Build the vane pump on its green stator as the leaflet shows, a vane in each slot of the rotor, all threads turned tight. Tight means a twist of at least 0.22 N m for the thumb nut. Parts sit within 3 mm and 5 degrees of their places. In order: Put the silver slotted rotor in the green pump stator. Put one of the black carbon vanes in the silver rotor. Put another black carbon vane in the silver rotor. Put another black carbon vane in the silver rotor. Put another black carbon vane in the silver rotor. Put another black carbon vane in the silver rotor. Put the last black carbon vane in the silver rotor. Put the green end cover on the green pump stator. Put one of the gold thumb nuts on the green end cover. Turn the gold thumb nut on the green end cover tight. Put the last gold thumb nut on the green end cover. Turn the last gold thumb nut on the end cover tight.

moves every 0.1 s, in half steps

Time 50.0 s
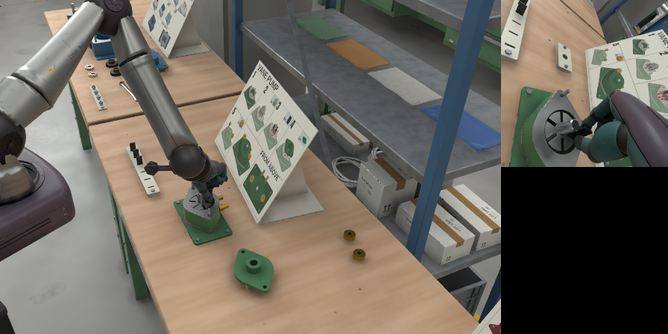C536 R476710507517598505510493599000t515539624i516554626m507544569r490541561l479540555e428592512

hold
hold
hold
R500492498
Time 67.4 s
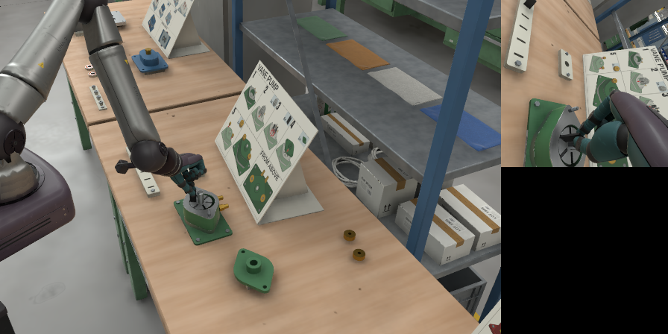C536 R466706508533594504515491599000t515537625i517552626m506544568r490541560l478540555e415586515

R498520498e504526511
R500526498e506532511
R498528498e508534510
R500522498e507526507
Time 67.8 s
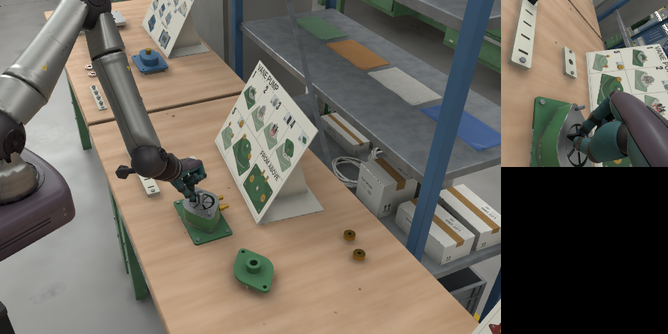C536 R465709508533594503515491599000t515537625i517552626m506544568r490541560l478540555e416591517

hold
hold
hold
Rt502505499
Rt501502499
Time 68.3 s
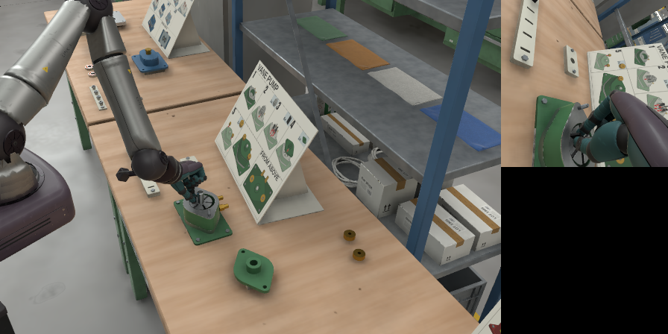C536 R465711508534594503515491598000t515537625i517552626m506544568r490541560l478540555e416592518

Rt500499500i500501500
Rt500497500i499504501
Rt500495500i499506501
Rt500491500i498514500m500500503r500500502l500500502
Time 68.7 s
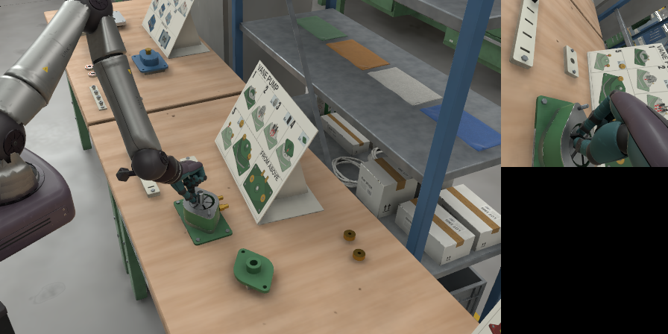C536 R465711508534594503515491599000t515535624i516553626m506544568r490541560l478540555e416592518

Rt501490500i499512499m500500504l500499503
Rt501490500i500506499m500500505r500500503l500499504
Rm500500502l501499502
Ri500499500m500500502r500500502l501500502
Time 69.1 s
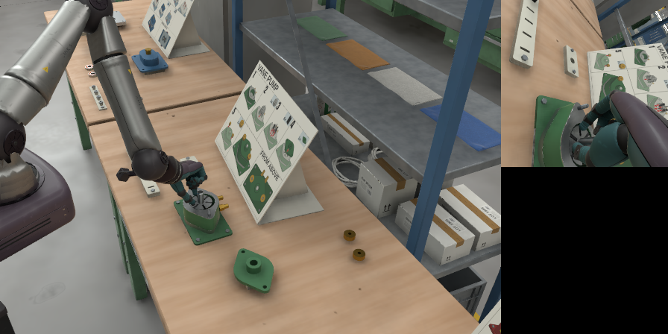C536 R466711508534594504515491599011t514528624i516563626m506543573r490541563l478539559e416592518

Rr500500502
hold
Rr500499501
Rt502498501
hold
Rt502499502
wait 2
R498500498
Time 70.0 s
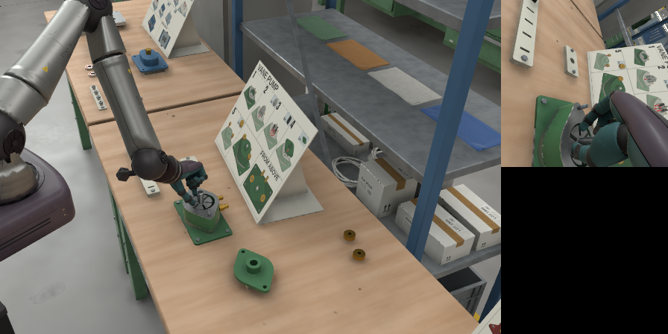C536 R465711508534594503515491599010t515528625i516562625m506543574r490540566l479539560e416592518

R498482498t502499500
R496460501
R485446518502494500500t501502500
R467448539502488500500t499504500
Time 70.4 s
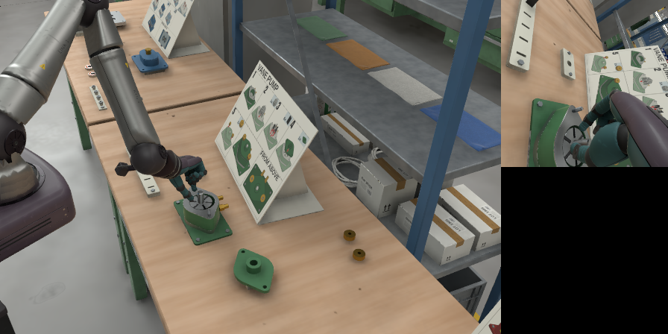C536 R465706509534594504514491599010t516527625i516562625m506543574r490540566l479539560e414587516

R446468566500482500500t499504499e433456498
R428486587500476500500e422472507
R417500601500474500500
R415508605500472498500
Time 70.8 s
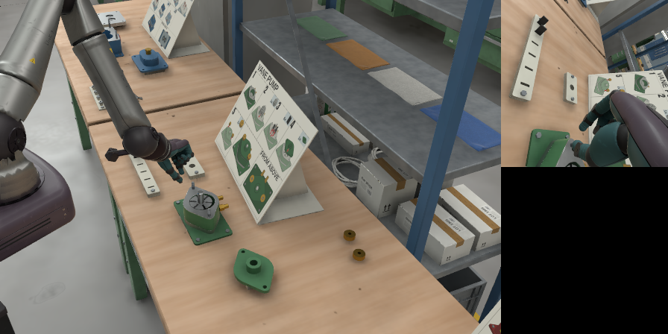C536 R455703522533594508502491600006t515531624i516562625m506543574r490540566l479539560e403581516

R413512605500472498500
R413516605502472500500e435506511
R412518606502472500500
R414520607502472500500
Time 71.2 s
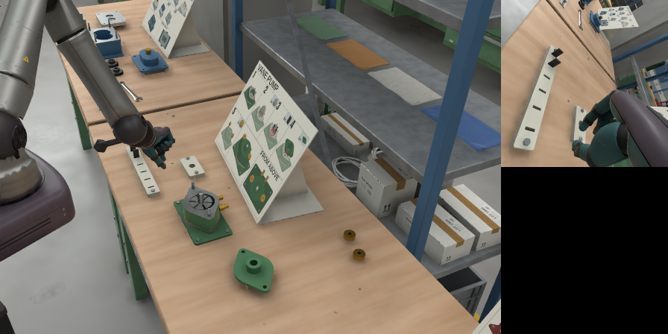C536 R441705541532594513486491599006t515531624i516562625m506543574r490540566l479539560e391581518

R413522605500470500500
R415520605500470498500
R413520605502472498500e456520510
R417520601502472500500e459524511
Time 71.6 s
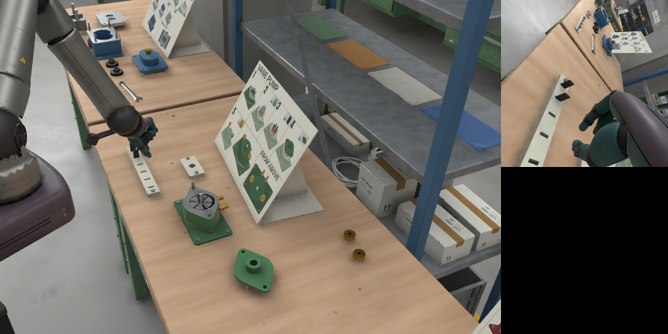C536 R426709559530594518470491595006t515531624i516562625m506543574r490540566l479539560e384583519

R428524585502476500500e469530513
R444530567502482500500
R464540540
R482544519500494500500
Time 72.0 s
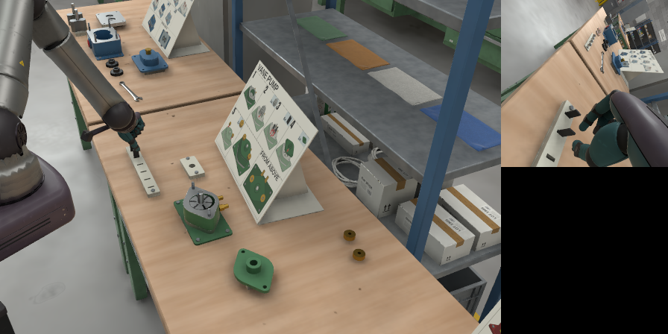C536 R416714572527594522459490591006t515531624i516562625m506543574r490540566l479539560e380589522

R495534505
hold
R501506496
hold
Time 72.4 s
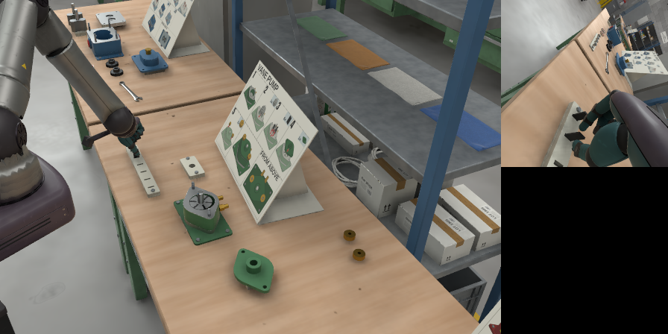C536 R415719573527594522458491590006t515531624i516562625m506543574r490540566l479539560e380593523

hold
hold
Rt499503500i500495500
hold
Rt500503500i501495500
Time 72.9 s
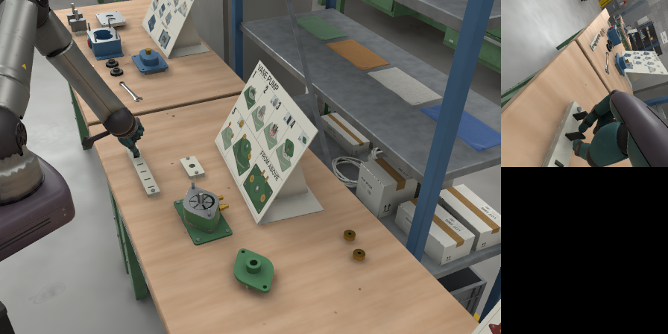C536 R415719573527594522458491590003t515533624i516559626m506544574r490540566l479539560e380593523

Rt500503500i500495500
Rt500503500i500495500
Rt500503501i500494500
Rt500504500
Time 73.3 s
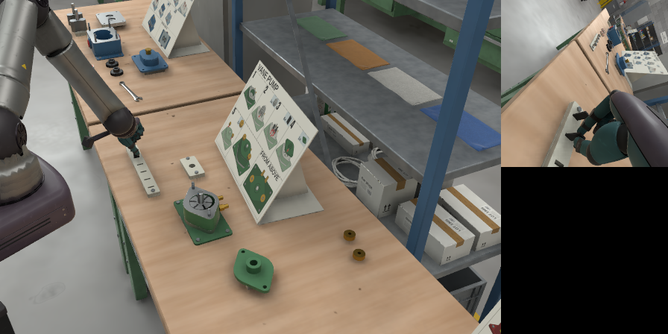C536 R415719573527594522458491590000t515536624i516554626m506543574r490540566l479539560e380593523

Rt500501500
R500498498t501504498i501495498m500500499r500500499l500500499
Rt501505498i501497499m500500497r500500497l500500498
R500492498t501508498i501496499l500500497
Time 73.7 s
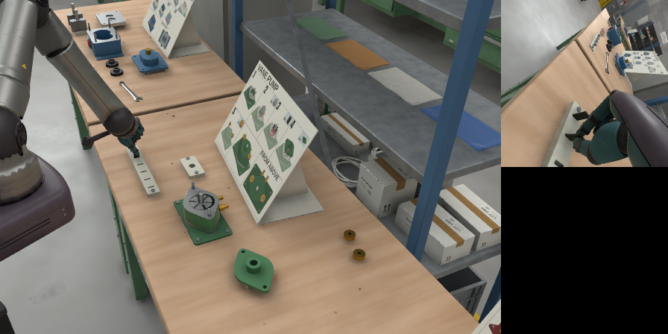C536 R415719573527594522458491590000t515535625i517550625m506544573r491540564l479539559e380593523

R500482498t500508498m500500497r500500497
R501466494502502500500
R506450491502504500500m500500498r499501498l500501498
R516446478500512500500
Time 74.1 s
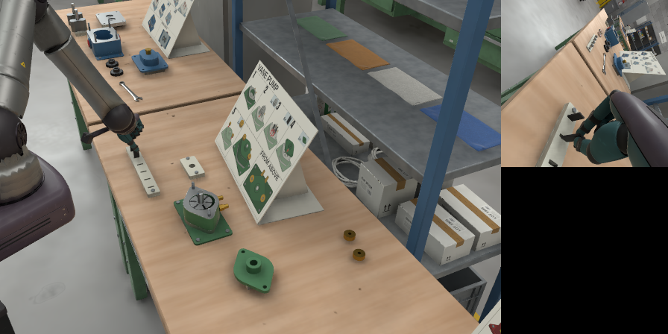C536 R416714572527594522459490591000t515537625i517551626m506544570r490540561l479539556e380589522

R531452461500524502500
R547464441500536502500e491466482
R557470429502544502500e490474486
R562474424502548502500e490478488
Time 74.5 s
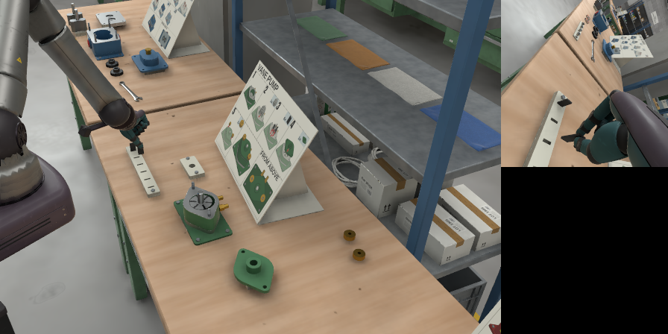C536 R422708564530594518475490596000t515537624i517551626m506544569r490541561l478540555e379582518

R562474422502550502500
R564474422502550502500
R564474422502550502500t502506498m500500499
R564474422502550502500
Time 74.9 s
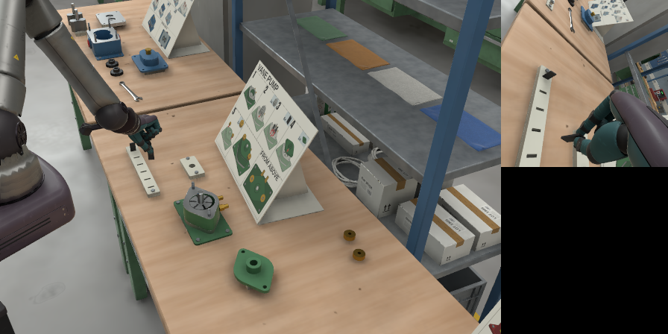C536 R431704553532594511500489599000t515537624i517551626m506544569r490541561l478540555e379579516

R565474420500550502500
R565474420500550502500e502482488
R564474422500550502500e504484489
R565476420500550502500e508486489
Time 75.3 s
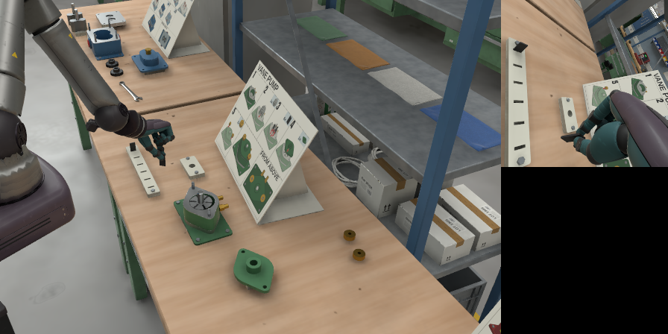C536 R443700538532595501531489594000t515537624i517551626m506544568r490541561l478540555e381575514

R564478422502550502500e512486490
R567480420502550502500e516490493
R565484420502550502500
R567486420500550502500
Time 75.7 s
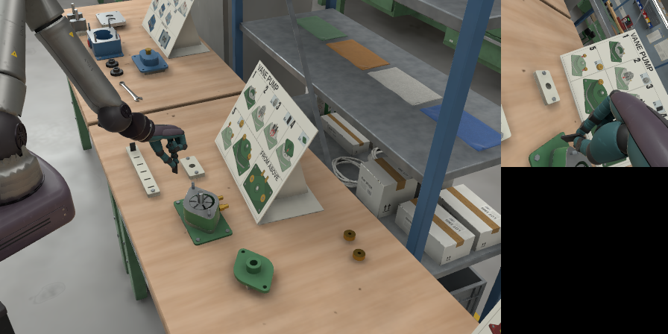C536 R454696525529595493557489581000t515537624i517551626m506544568r490541561l478540555e384573513

R564490422500550502500
R567494420500550502500
R567496420502550502500
R564500422502548502500
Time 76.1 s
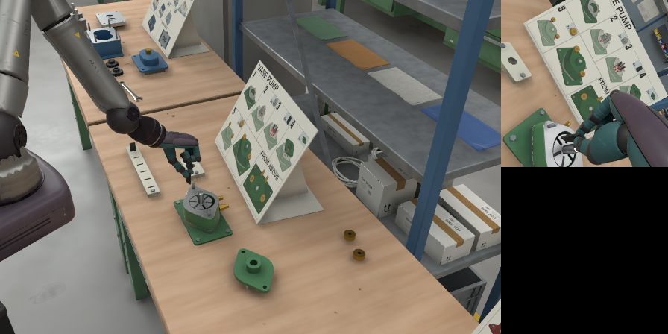C536 R465695512525596485578490562000t515537624i517551626m506544568r490541561l478540555e388573513

R562506426502546502500
R549518440500536502500
R534534459500524502500
R516538478
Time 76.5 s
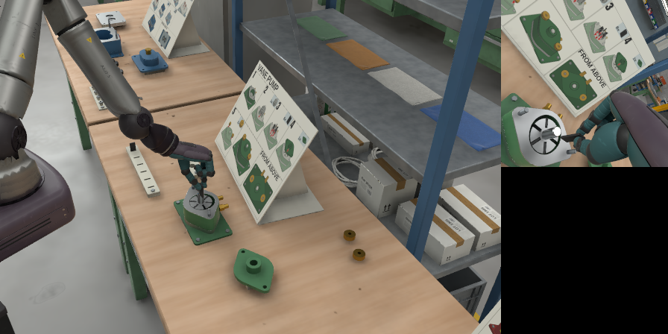C536 R473698502519596481590491543000t515537624i517551626m506544568r490541561l478540555e395576514

R506528489500506500500
hold
hold
hold
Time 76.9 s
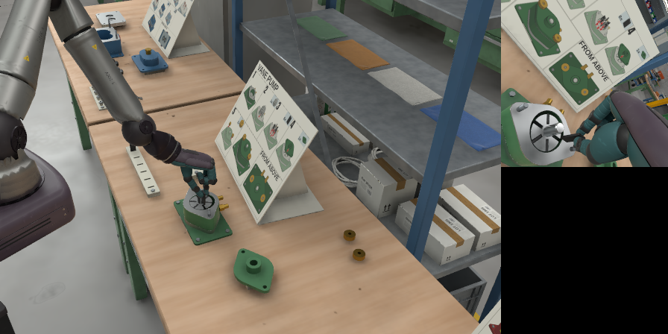C536 R474702501519596480591491541000t515537624i517551626m506544568r490541561l478540555e397580517

hold
R500506500502506500500
R502512502504512501500
R502518502504514501500
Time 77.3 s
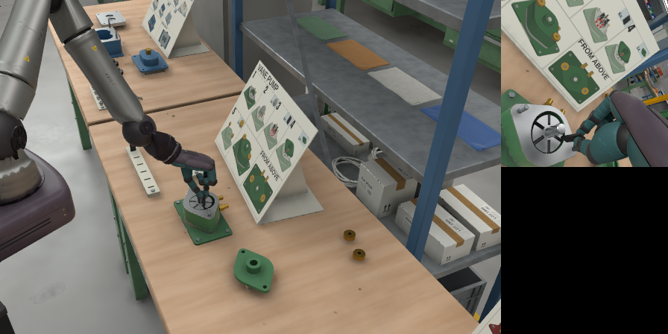C536 R474703501518596481592490537000t515537624i517551626m506544568r490541561l478540555e396581517

R502518500504514501500
R502518500
R500518498
R500520498
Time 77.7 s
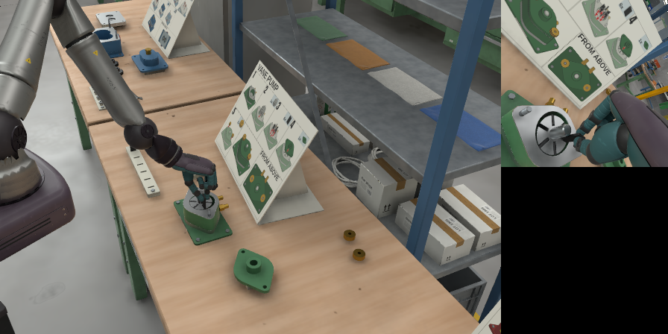C536 R474706502517597481594490533000t515537624i517551626m506544568r490541561l478540555e396585519

R500522500
R500526500
R500530500
R500522498
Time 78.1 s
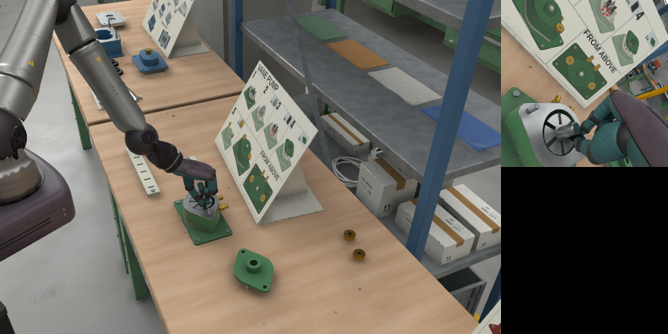C536 R474711502517597481594490533000t515537624i517551626m506544568r490541561l478540555e397589521

hold
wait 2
Rt501505499i500497499
Rt501502500i500499500
Rt500499500i500501500
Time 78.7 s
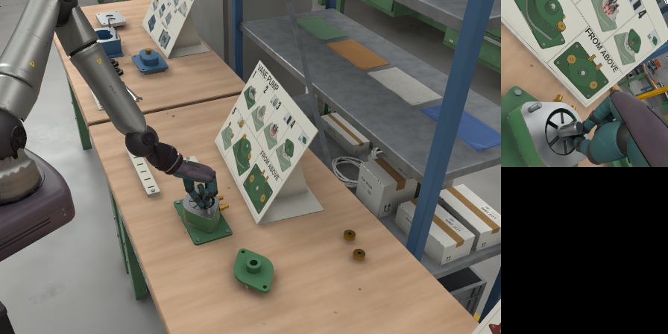C536 R474711502517597481594490533000t515537624i517552626m506544568r490541561l478540555e397590522

Rt500497500i500503500
Rt500494500i499505500
Rt501491500i499511500m500500503r500500502l500500502
Rt501490500i499508500m500500502l501499502
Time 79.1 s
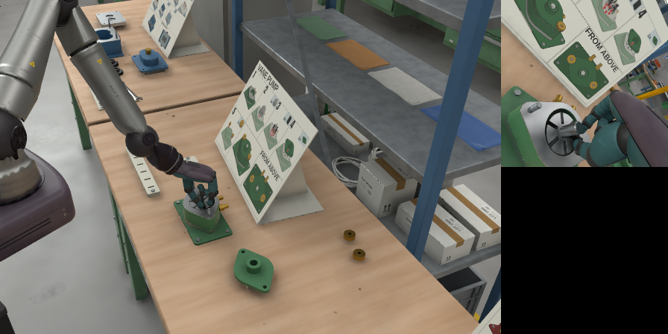C536 R474711502517597481594490533002t514534624i516557626m506544569r490541561l478540555e397590522

Rt501491501m500500502r500500503l501499503
R498498498t501492501m500500502
R498480498m500499503r500500502l500500502
R496460499500498500500m500500502r500500502
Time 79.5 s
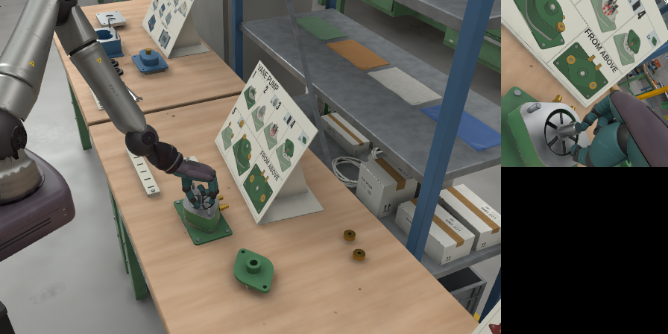C536 R474711502517597481594490533012t515525624i516562626m506543572r490541564l479539559e397590522

R488446512500490500500t500502501m500500502
R473448528498482500500t500507500e457454480
R457464549498470498500t500507500
R444482563499460496500
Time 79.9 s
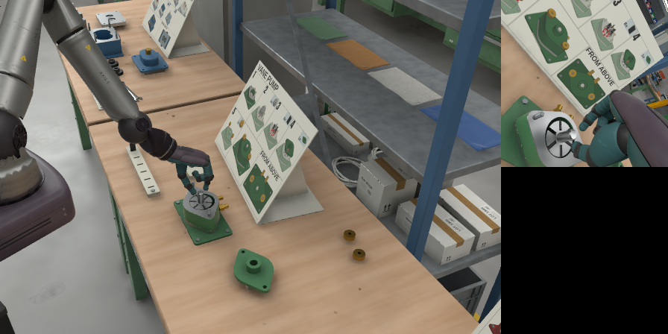C536 R469702508519596482590490543008t515530625i516562626m506543574r490541565l478539559e391582518

R439494573499454496500t500502500
R436500574498452498500
R436502574500454498500
R436502574500454498500
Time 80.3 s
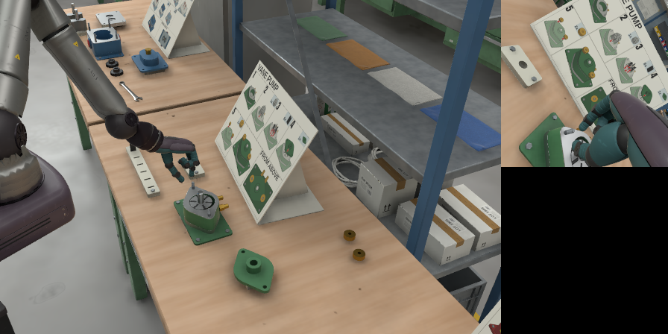C536 R460702519525596487577489563007t516531625i516562626m506543574r490541566l478539559e383581518

R436504574501452496500
R436506574499452496500
R436510574498452498500
R436510574498452498500
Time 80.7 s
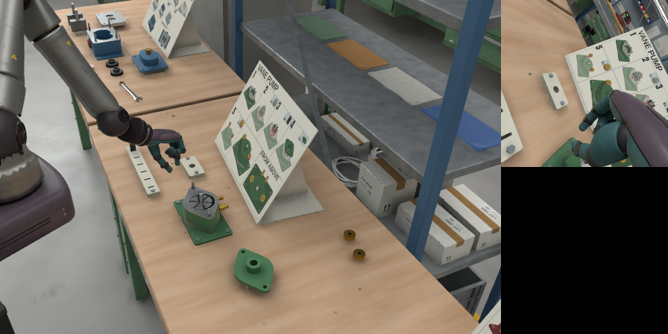C536 R449703534530595494554488583006t516531625i516562626m506543574r490541566l478539559e378581517

R436512574500452498500e479510502
R436512574500452498500
R436512574500452498500
R438512574501454496500
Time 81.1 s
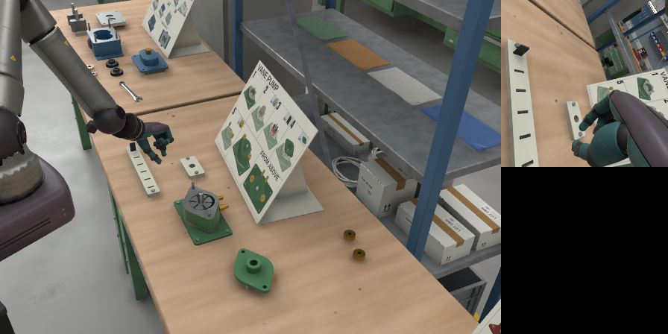C536 R439706547532595502529488595006t516531625i516562626m506543574r490541566l478539559e375582518

R438512574499454496500
R436512574499452496500
R436510574498452498500
R437512572500452498500e503512507
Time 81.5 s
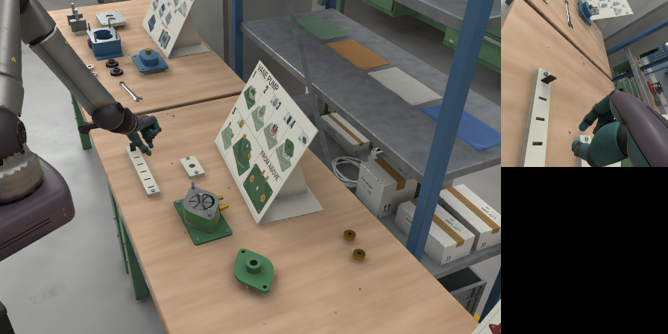C536 R428708560533594510502489599006t516531625i516562626m506543574r490541566l478539559e374584518

R439512573500452498500e505514509
R439512573500452498500e507516509
R438510574498454498500
R443512571498454498500
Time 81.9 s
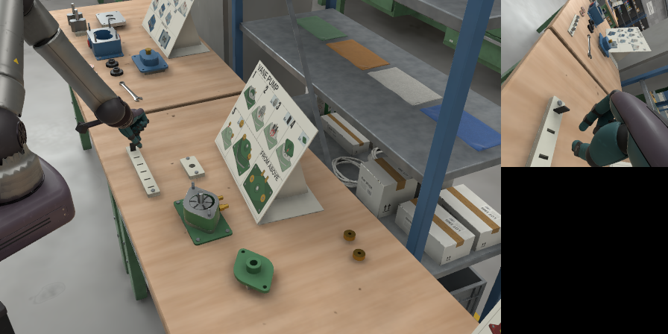C536 R418710573530594518476490596006t516531625i516562626m506543574r490541566l478539559e375586520

R451520562500460498500
R459528548500468498500
R472538530500480498500
R485542514
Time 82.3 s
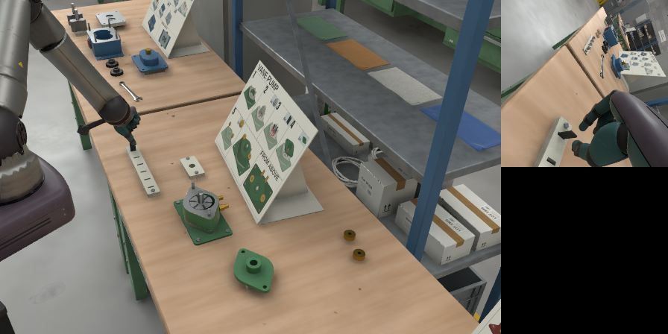C536 R411715581528593522459491591006t516531625i516562626m506543574r490541566l478539559e377590522

R495532503
hold
hold
hold
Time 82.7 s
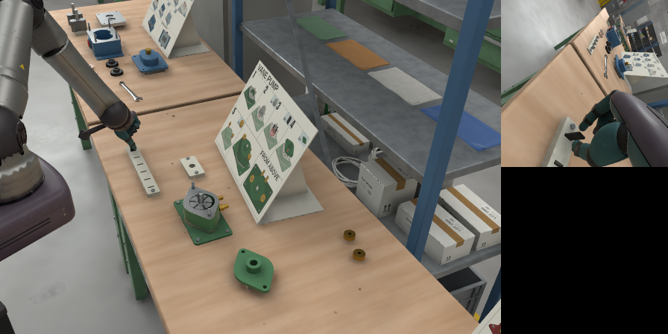C536 R411719582528593522459491591006t516531625i516562626m506543574r490541566l478539559e377594524

hold
Rt499506500i500494500
hold
Rt500506500i501494500
Rt500506500i501494500
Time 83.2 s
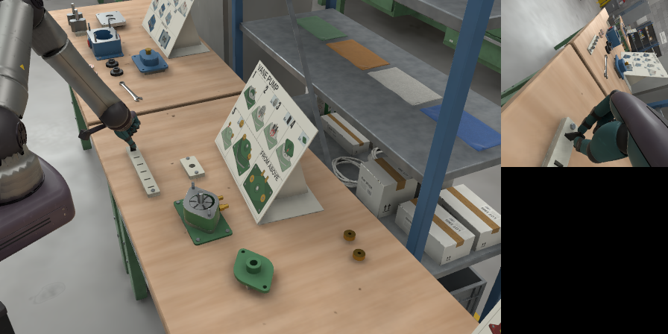C536 R411719582528593522459491591000t515538625i516556626m506543574r490541566l478539559e377594524

Rt500506500i501494500
Rt500502499i500496499
Rt501504498i501494498m500500499r500500499l500500499
Rt501505498m500500497r500500497l501500498
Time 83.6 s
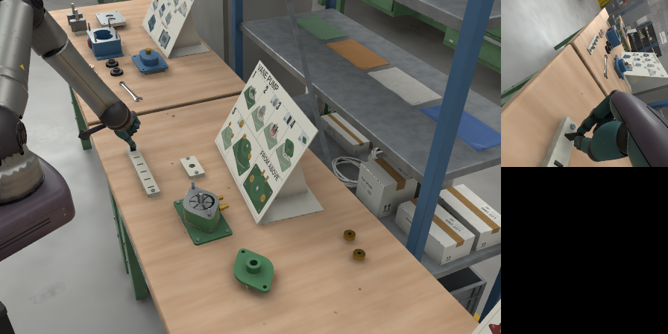C536 R411719582528593522459491591000t515538625i517554626m506543573r490541565l478539559e377594524

R500492498t501508498i501494498l501500497
R500482498t501507498m500500497r500500497
R503466494
R506452491500504500500i501493498m500500498l500501499e497460483
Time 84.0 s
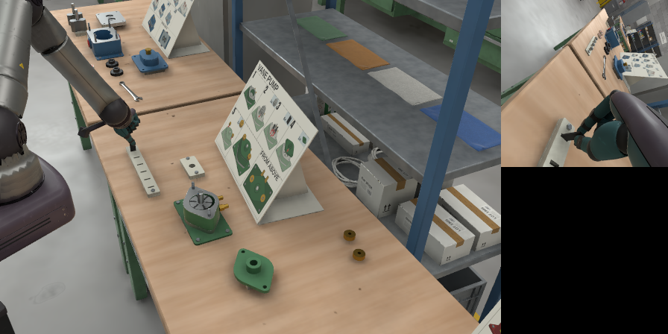C536 R411715582528593523459491591000t515539625i516554626m506543570r490541562l479539556e377592523

R516448478500512500500e489456480
R531456461500524500500
R546466443500536498500
R554472432498544498500
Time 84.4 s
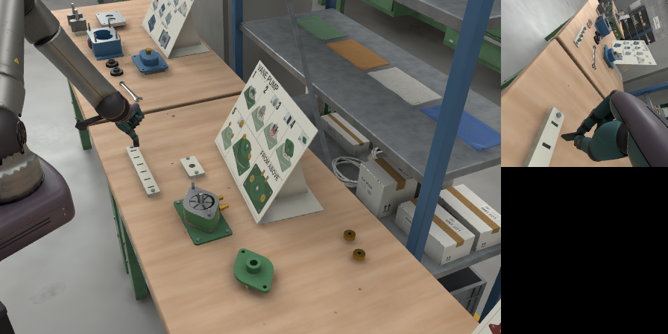C536 R417709575531593518472491596000t515539625i517554626m506543569r490541561l479540556e375585520

R559476427499548496500
R560478425499550496500
R562478426499550496500
R562478426499550496500e464494488
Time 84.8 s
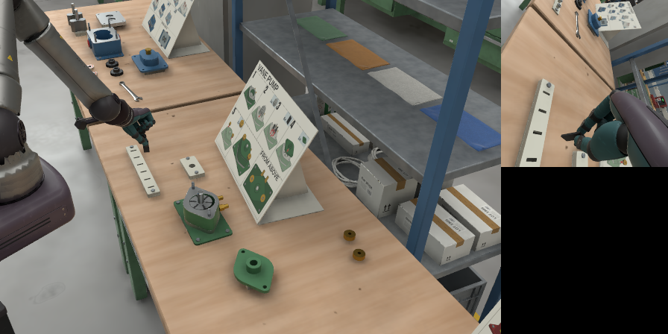C536 R427705563537593508499492600000t515539625i517554626m506543569r490541561l479540556e371582517

R562478426499550496500e465496490
R562478426499550496500e467500490
R562478426499550496500e471500493
R564478426498550498500e475502494
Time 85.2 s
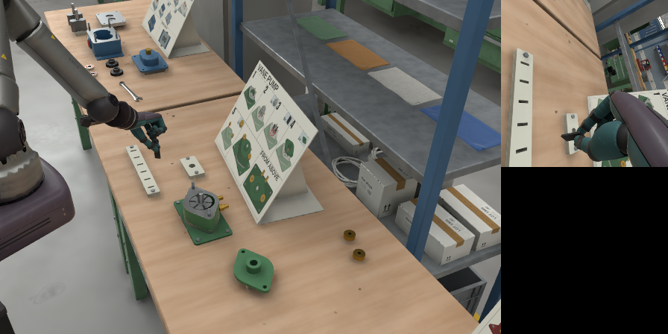C536 R437702550539592496527492596000t515539625i517554626m506543569r490541561l479540556e366581516

R564478426499550496500e476504496
R564478424499550496500e480508497
R562480426499550496500
R564480424499550496500
